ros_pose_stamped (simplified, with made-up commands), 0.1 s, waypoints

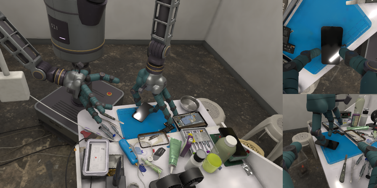R 313 495 110, -39 90 -17, 92 40 0, 170, tips 0 -101 232, 37 164 207, 0 97 235, -37 164 207. L 220 660 38, 7 3 -100, -3 -100 -3, 53, tips 0 42 232, 37 -164 207, 0 -40 235, -37 -164 206. Camera 921 880 789, -69 -25 -67, -47 87 16
right_pose: {position: {x: 0.3127, y: 0.4949, z: 0.1099}, orientation: {x: -0.421, y: -0.640, z: -0.351, w: 0.539}}
right_gripper: {position: 0.1699}
right_thumb: {thumb_x: 0.0000, thumb_y: -0.1007, thumb_z: 0.2319}
right_index: {index_x: 0.0368, index_y: 0.1643, index_z: 0.2066}
right_middle: {middle_x: 0.0000, middle_y: 0.0975, middle_z: 0.2347}
right_ring: {ring_x: -0.0368, ring_y: 0.1643, ring_z: 0.2066}
left_pose: {position: {x: 0.2196, y: 0.6598, z: 0.0384}, orientation: {x: -0.999, y: 0.015, z: -0.034, w: 0.016}}
left_gripper: {position: 0.0533}
left_thumb: {thumb_x: 0.0000, thumb_y: 0.0420, thumb_z: 0.2323}
left_index: {index_x: 0.0368, index_y: -0.1640, index_z: 0.2067}
left_middle: {middle_x: 0.0000, middle_y: -0.0396, middle_z: 0.2347}
left_ring: {ring_x: -0.0368, ring_y: -0.1640, ring_z: 0.2065}

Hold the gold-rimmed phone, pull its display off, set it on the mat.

right_pose: {position: {x: 0.3127, y: 0.4947, z: 0.1097}, orientation: {x: -0.421, y: -0.639, z: -0.351, w: 0.539}}
right_thumb: {thumb_x: 0.0000, thumb_y: -0.1007, thumb_z: 0.2318}
right_index: {index_x: 0.0369, index_y: 0.1644, index_z: 0.2068}
right_middle: {middle_x: 0.0000, middle_y: 0.0979, middle_z: 0.2346}
right_ring: {ring_x: -0.0369, ring_y: 0.1644, ring_z: 0.2068}
left_pose: {position: {x: 0.2212, y: 0.6627, z: 0.0252}, orientation: {x: -0.999, y: 0.023, z: -0.033, w: 0.015}}
left_thumb: {thumb_x: 0.0000, thumb_y: 0.0419, thumb_z: 0.2322}
left_index: {index_x: 0.0369, index_y: -0.1639, index_z: 0.2068}
left_middle: {middle_x: 0.0000, middle_y: -0.0402, middle_z: 0.2346}
left_ring: {ring_x: -0.0369, ring_y: -0.1641, ring_z: 0.2060}
